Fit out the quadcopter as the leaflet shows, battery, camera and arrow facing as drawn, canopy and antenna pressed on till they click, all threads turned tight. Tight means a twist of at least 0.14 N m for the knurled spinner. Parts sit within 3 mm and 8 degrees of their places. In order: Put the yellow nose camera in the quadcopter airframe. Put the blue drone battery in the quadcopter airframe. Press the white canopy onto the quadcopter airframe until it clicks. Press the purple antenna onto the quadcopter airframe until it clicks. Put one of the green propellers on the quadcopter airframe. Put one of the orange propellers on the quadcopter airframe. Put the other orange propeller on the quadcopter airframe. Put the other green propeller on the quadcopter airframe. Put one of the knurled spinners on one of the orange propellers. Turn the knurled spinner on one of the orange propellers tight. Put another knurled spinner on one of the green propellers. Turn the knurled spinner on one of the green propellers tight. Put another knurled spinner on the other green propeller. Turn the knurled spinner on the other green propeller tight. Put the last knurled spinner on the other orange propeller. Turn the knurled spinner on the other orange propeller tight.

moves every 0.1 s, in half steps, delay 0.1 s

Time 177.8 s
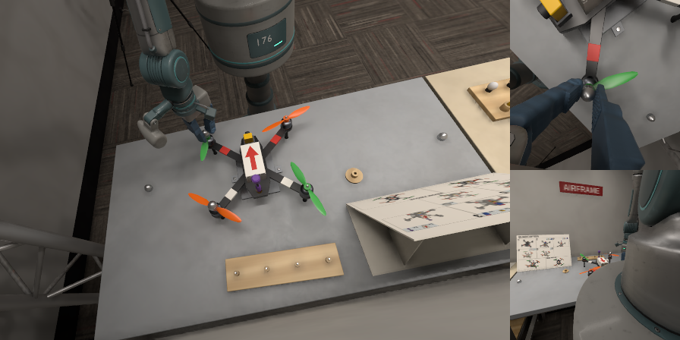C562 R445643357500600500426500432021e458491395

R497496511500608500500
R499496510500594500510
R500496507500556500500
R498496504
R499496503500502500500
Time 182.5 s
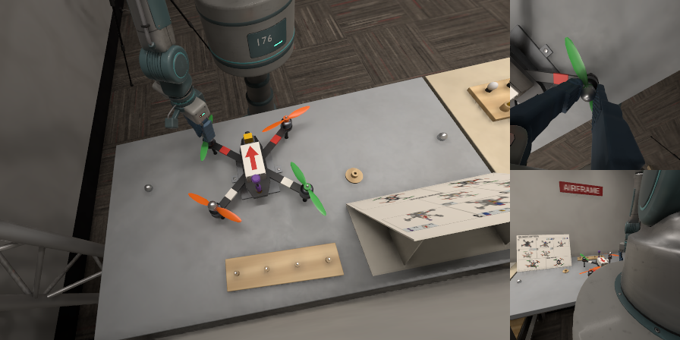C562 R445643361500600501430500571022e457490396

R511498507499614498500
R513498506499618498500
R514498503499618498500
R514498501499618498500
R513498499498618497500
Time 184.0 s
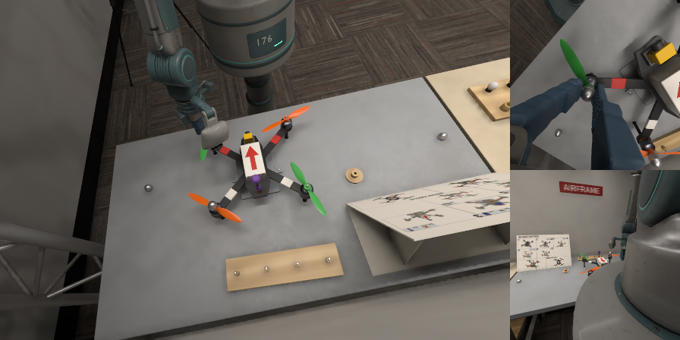C562 R449643357500600500559500420021e460491394

R493496500498620501500
R492496502500620500500
R493496504500618500500
R492496507500618500500
R495496510500620500500
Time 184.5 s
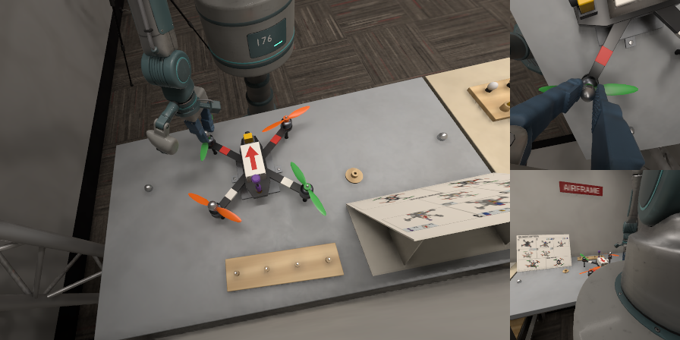C562 R446643357500600500453500412021e458491394

R496496512500618500500
R497496511500608500500
R500496512500592500510
R500496507500556500500
R499496505
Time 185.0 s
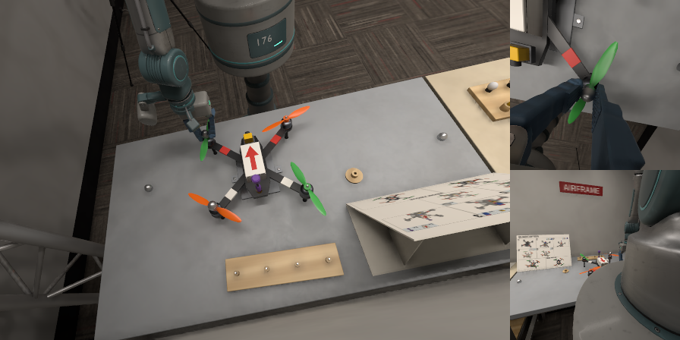C562 R444643359500600500400500495021e457491395

R499496503
hold
hold
hold
hold
R502498499500460500500
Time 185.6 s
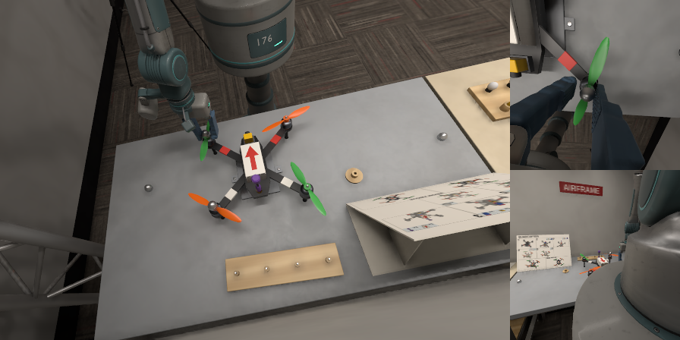C562 R444643359500600501400500503031e457491395

R503496493500420500500
R505496490500396500500
R509498492500386500500
R510498494500382500500
R511496496498382501500
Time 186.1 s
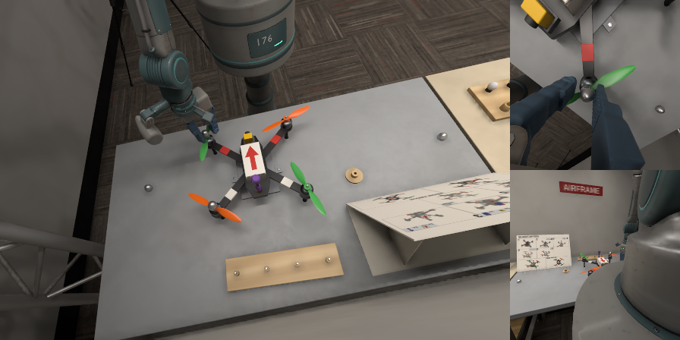C562 R445643357500600501431500428031e458491394

R513496499498382501500
R514498501500382500500
R515498505500382500500
R514498508500382500500
R512496512500382500500
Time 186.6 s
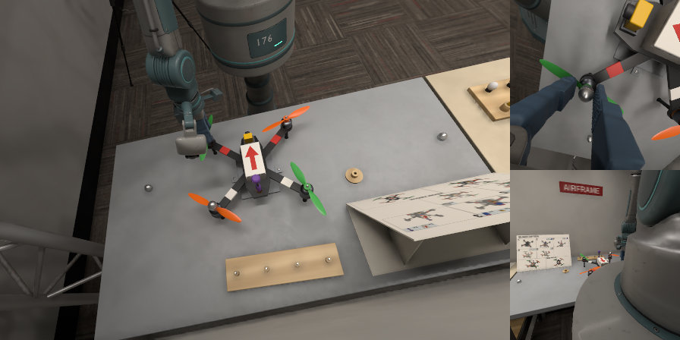C562 R449643356499600499535500406031e460491394

R510498513500382500500
R505498513500382500500
R505498516500382500500
R500496516500382500500
R498496515501382502500
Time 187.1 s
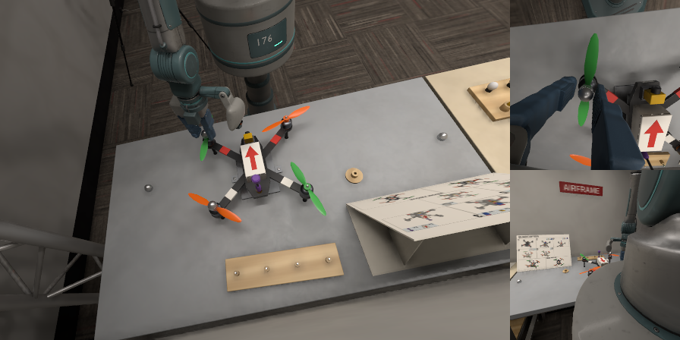C562 R451643360500600499600499491031e461490395

R497498514501382502500
R494498513500382500500
R491498512500382500500
R487496510501382502500
R487498505501382502500
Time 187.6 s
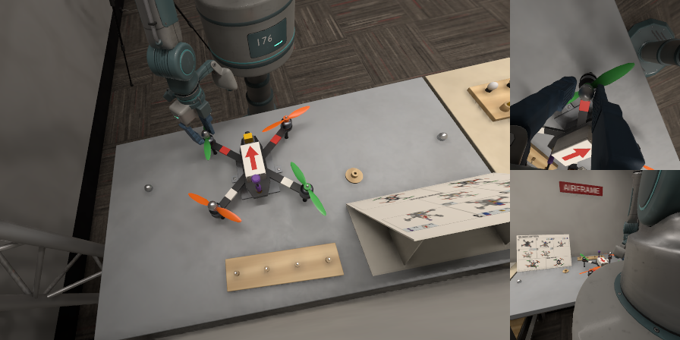C562 R449643362501600499552500586031e459489396

R488498503501382502500
R488498500501382502500
R490496499501382502500
R491496496500392500500
R492498495500408500500
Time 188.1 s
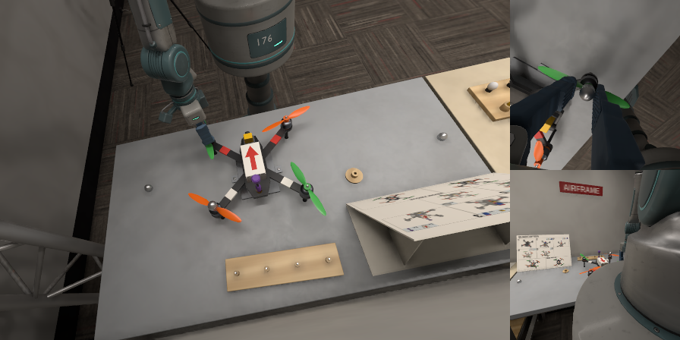C562 R445643362501600501446499584031e457490396

R496498498498444501500
R502498499498482501469
hold
hold
R501498502500500500500
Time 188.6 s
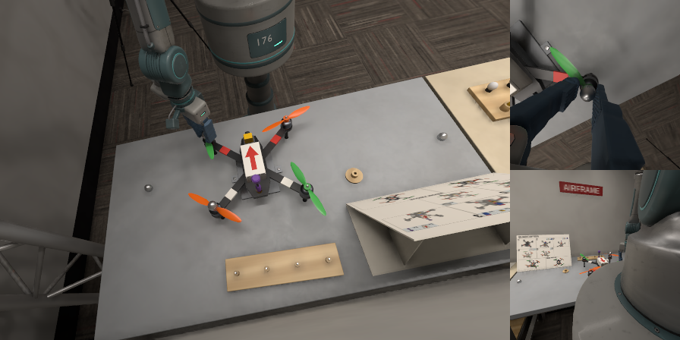C562 R445643361500600501421500562022e457490396

hold
hold
R502498503500508500500
R503498505500540500500
R507498508499576498500
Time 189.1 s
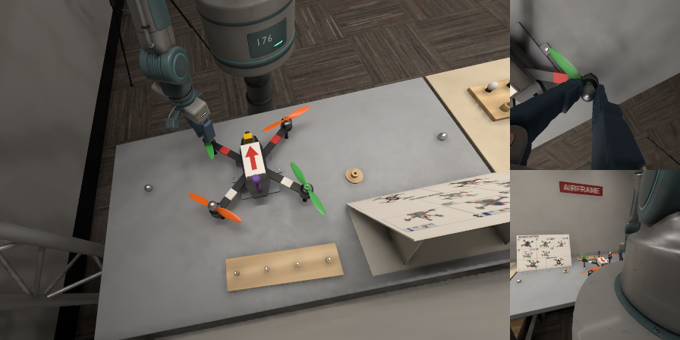C562 R445643361500600501425499566022e457490395

R510498508499602498500
R511498507499614498500
R513496506499616498500
R514496503499618498500
R514496501499618498500
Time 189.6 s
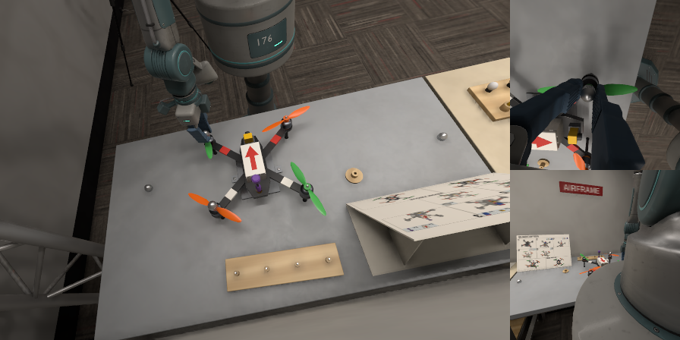C562 R447643362500600500515500599021e458490396

R513496499499618498500
R511496496499618498500
R510496494499618498500
R508496493496618498500
R505496492497618499500
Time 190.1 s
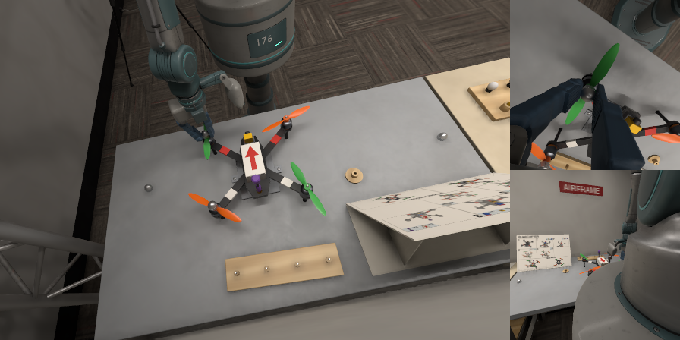C562 R450643360500600500596500529021e460490395

R502496492499618498500
R500496493499618498500
R499496494497620499500
R497496495498620501500
R495496496498618501500
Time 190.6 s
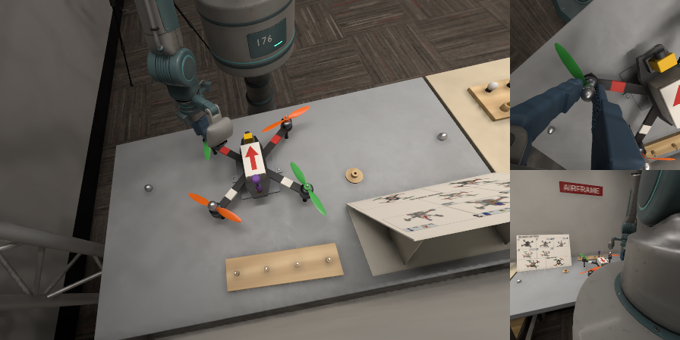C562 R449643357500600500568500426021e460491394

R493496497497618499500
R493496500500618500500
R492496502500618500500
R491496505498620501500
R492496507500620500500
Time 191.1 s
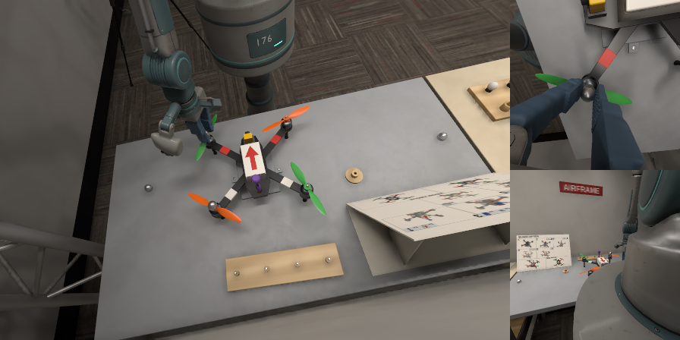C562 R446643357500600500464500407021e459491394

R493496509500618500500
R495496510500618500500
R497496511500610500500
R499496510500594500510
R500496507500556500500
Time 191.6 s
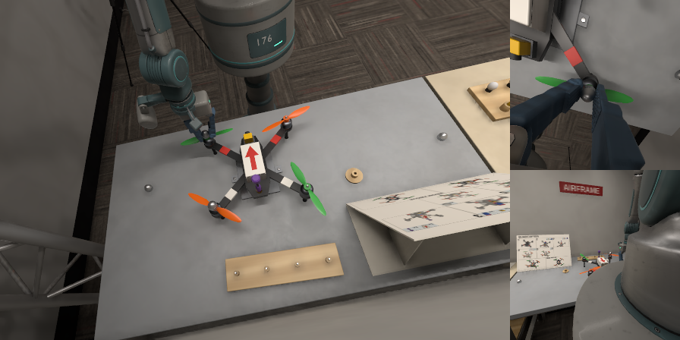C562 R444643359499600500401499487021e457491395

R499496505
hold
R499498503
hold
hold
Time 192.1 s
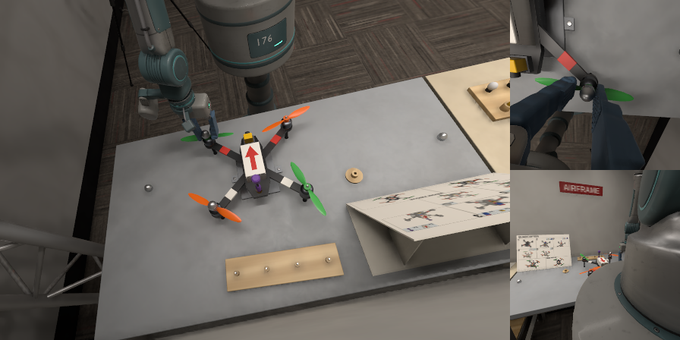C562 R444643359499600501400499503031e457491395

hold
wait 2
R502496499500462500500
R503496493500420500500
R507496491500396500500
R509498492500386500500
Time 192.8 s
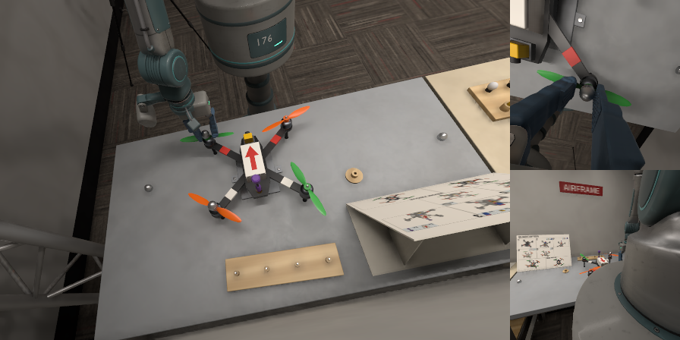C562 R444643358499600501403500474031e457491395

R510496494500382500500
R511496496500382500500
R512496497498382501500
R514498501498382501500
R515498505500382500500
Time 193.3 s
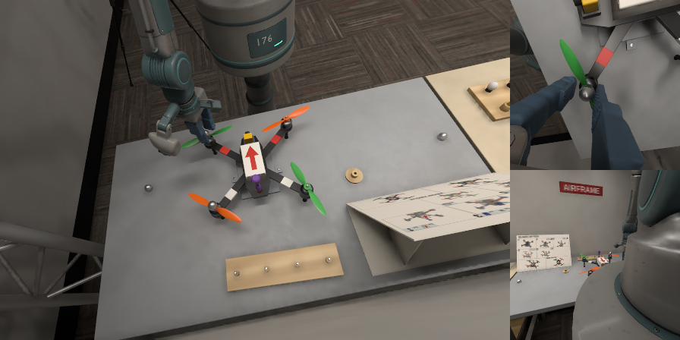C562 R447643356499600500480500402031e459491394

R514498508500382500500
R513498511500382500500
R510498513500382500500
R507496515500382500500
R505496516500382500500
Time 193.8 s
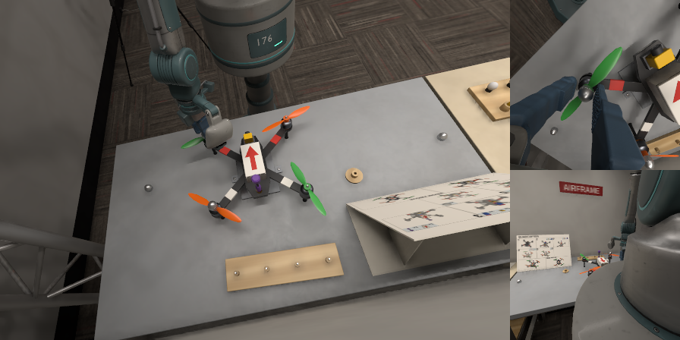C562 R450643358500600499579500439031e461491394

R500498516500382500500
R498498515501382502500
R495498515501382502500
R494498513501382502500
R491498512500382500500
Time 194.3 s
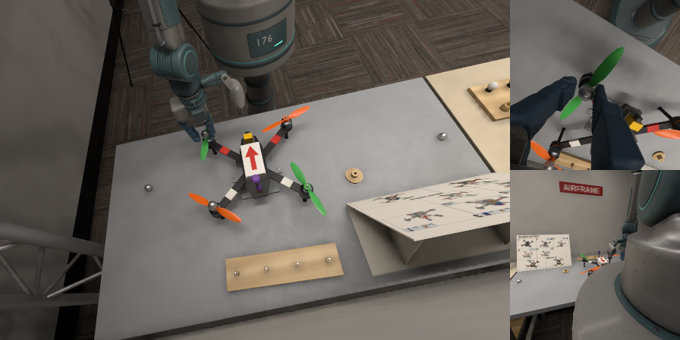C562 R450643361500600499589500545031e460490395

R489496509502382499500
R487496505501382502500
R488498503499380503500
R489498502501380502500
R489498497501384502500
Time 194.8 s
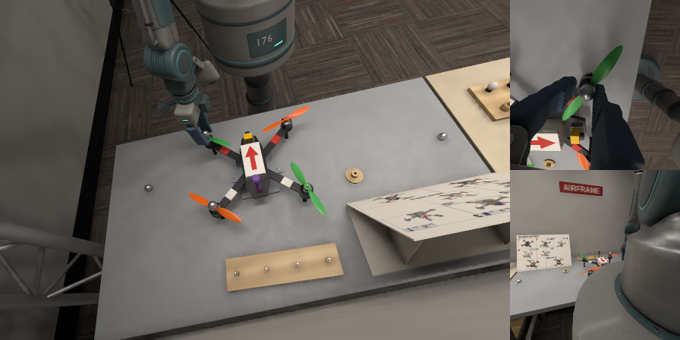C562 R447643363501600500498500600031e457490396

R491498496501392502500
R492498495500408500500
R498496497500446500500
R502496499498482501469
hold
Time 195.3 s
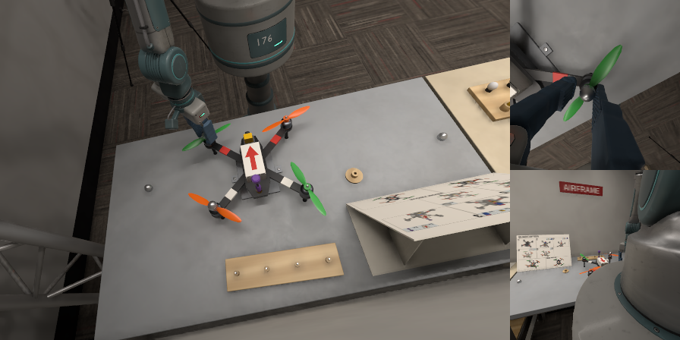C562 R445643361501600501422500562031e456491395

hold
hold
R502498503500506500500
R503498505499528498500
R506498506499558498500
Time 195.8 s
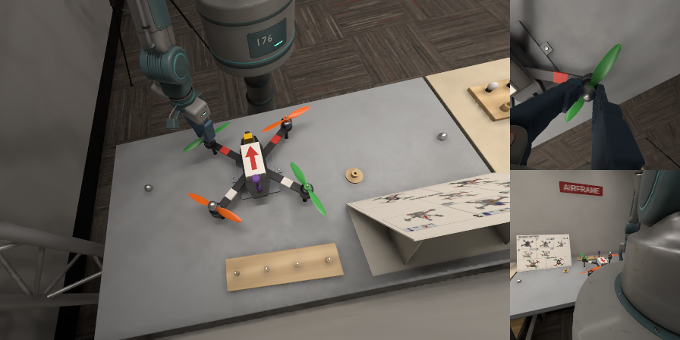C562 R445643361500600501422499563022e457490395

R507498508500586500500
R510498508499604498500
R513498506499612498500
R512498504499614498500
R513498502499614498500
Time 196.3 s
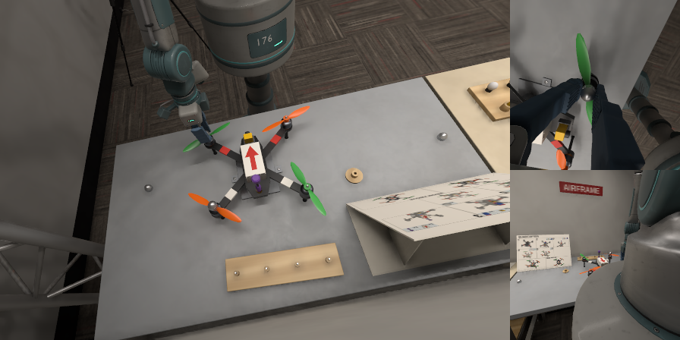C562 R447643362500600500492500600022e458490396

R512498500499612498500
R511498498499612498500
R511498496499614498500
R509498495497614499500
R508498493497614499500
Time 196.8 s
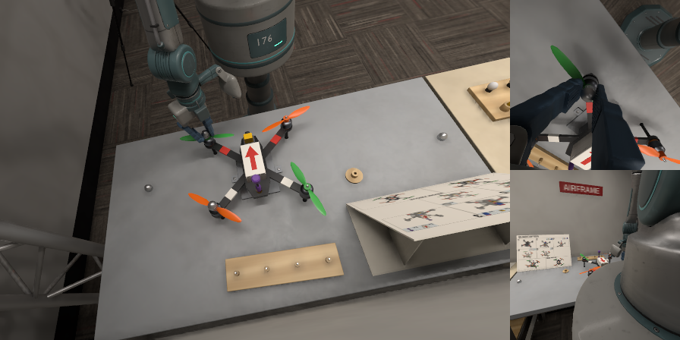C562 R449643361500600501584499554022e459490395

R505498492497614499500
R502498492497614499500
R500498493497614499500
R498498492500614500500
R496498493500614500500
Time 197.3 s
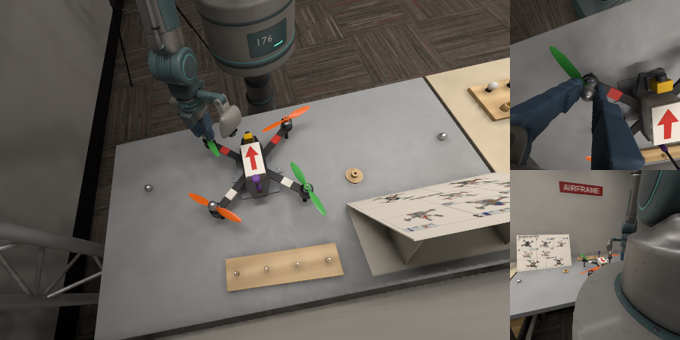C562 R450643358500600499587500451021e460491394

R495496496498614501500
R492496498498614501500
R490496499500614500500
R489496502500616500500
R487498505500614500500
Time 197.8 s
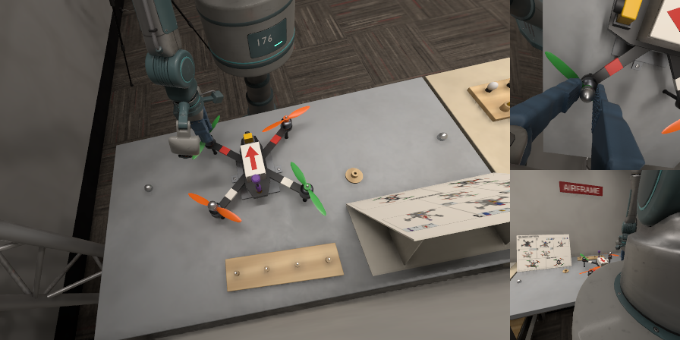C562 R448643356500600499500499400023e459491394

R486498508500596500500
R492498510500574500500
R497498507500544500500
hold
hold
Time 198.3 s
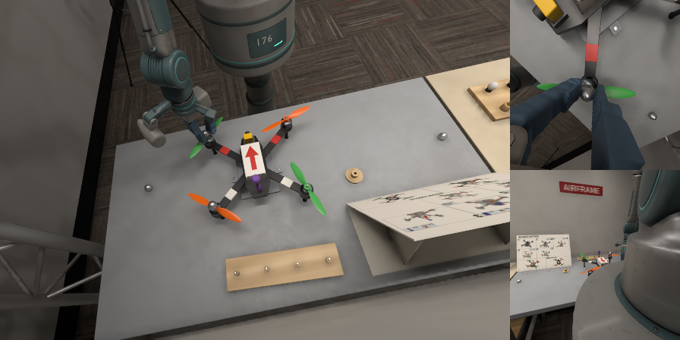C562 R445643357499600500431499428023e458491394

R499498503500502500513
R497498499
hold
hold
hold
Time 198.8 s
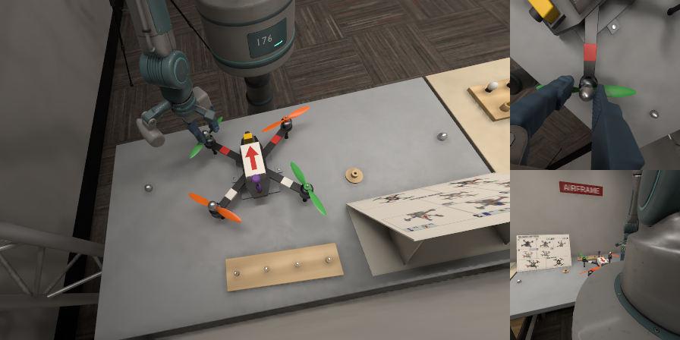C562 R445643357499600500429500429036e458492394

hold
hold
R501482502
R499464503500498500500
R496448500500496500500
R488444496500490500500
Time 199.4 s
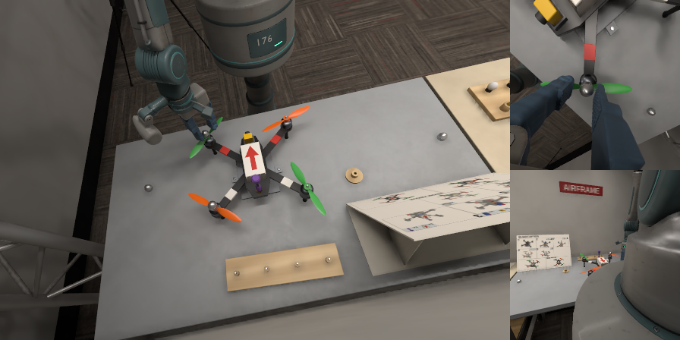C562 R445638356499600500430500429036e458489396

R472460484500478500500
R454484474500464500505
R435508462501448502500
R424524455501436502500
R420530452500430500500
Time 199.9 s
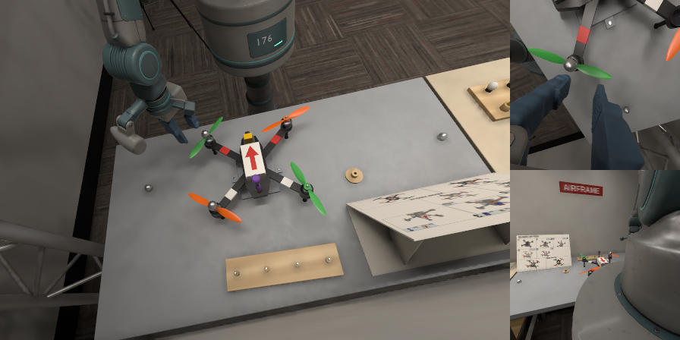C562 R433634349499600500457500410041e454488398

R420532452500430500500
R420532452498430501500
R420532452498428501500
R420532452498428501500
R423536453498430501500
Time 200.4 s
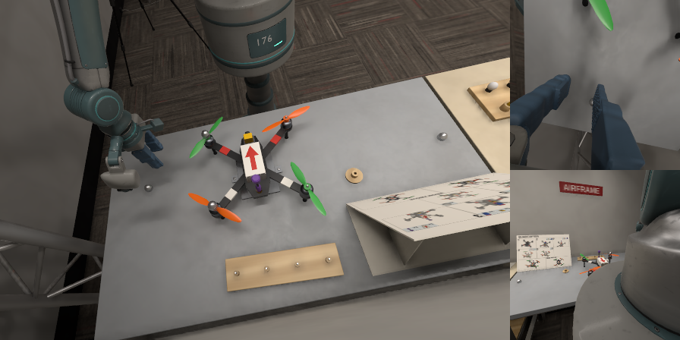C562 R411643335500600501523501403041e442505392

R433542459498438501500
R446548469498446501500
R468550482498464501500
R484546493498482501500
R497532499
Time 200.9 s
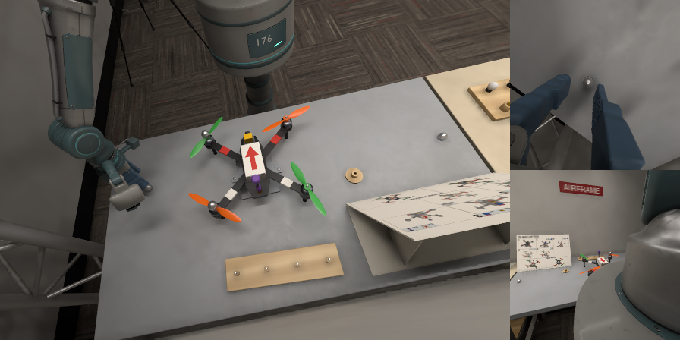C562 R396657326501600501566500425041e433527387

R501518502
R501506502
hold
hold
hold
R503508501
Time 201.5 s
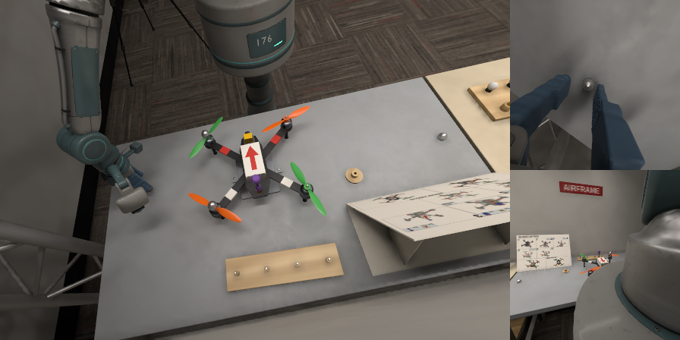C562 R396661326500600500566500425041e432532387

R503520501497498499500
R501526502
R499522503
R500518507
R498512508
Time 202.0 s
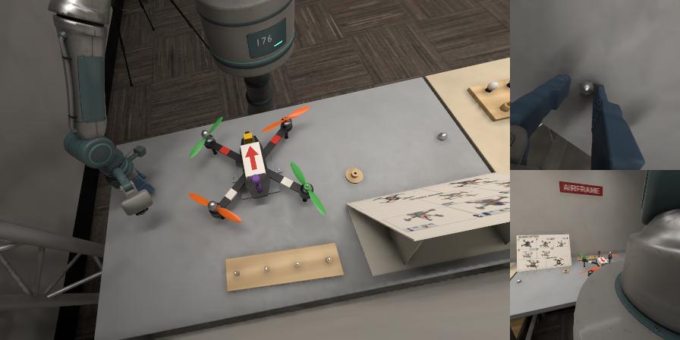C562 R396666325501600499567499426041e431536386

R497506507
R499504503
hold
hold
R501498502500500500460
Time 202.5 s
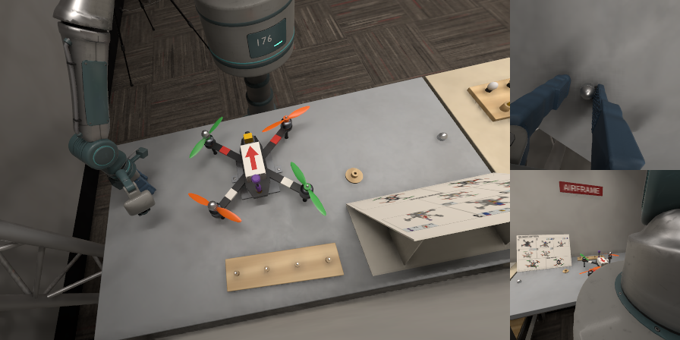C562 R396669326501600499567499426041e431538386

hold
hold
hold
hold
hold
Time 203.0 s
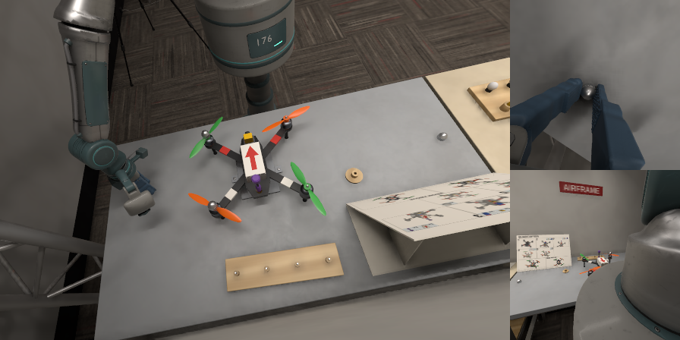C562 R395669326501600499567499426022e431538386

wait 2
R502478503
R507454503500496500500
R522428501500484500500
R541414499500470500500
R559412497501452502500
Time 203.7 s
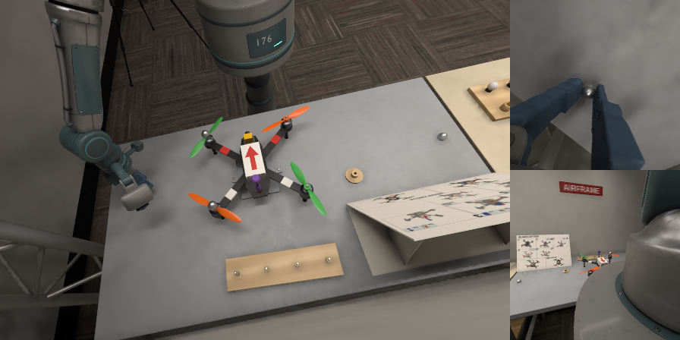C562 R399658326501600499573499432022e433530387

R572418496503436501500
R583428494502428499500
R587434494502426499500
R591442497502424499500
R595446494502424499500
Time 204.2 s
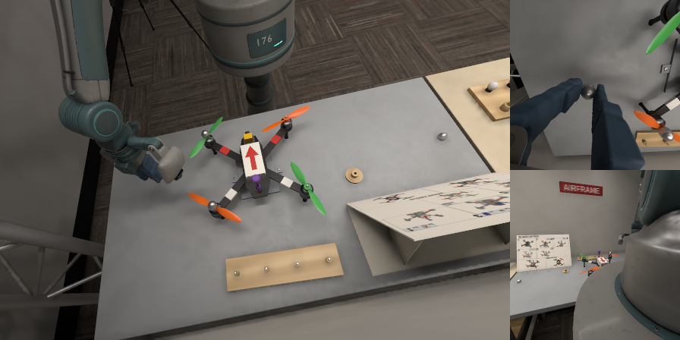C562 R419638324500600499599500488022e445509388

R599454494502426499500
R601460493502426499500
R601464493502426499500
R604468494500426500500
R606474494500426500500
